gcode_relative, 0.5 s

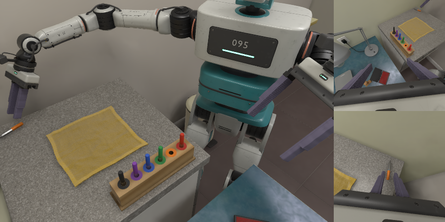R 550 -671 933, 57 -7 -82, -12 -99 0, 32. L 409 152 1124, 42 -45 -79, -74 -68 0, 128. Base. Camera 834 122 1517, -65 -35 -68, -48 88 0

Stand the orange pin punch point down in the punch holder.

T1 G91 G1 X11.8 Y0.0 Z-39.3
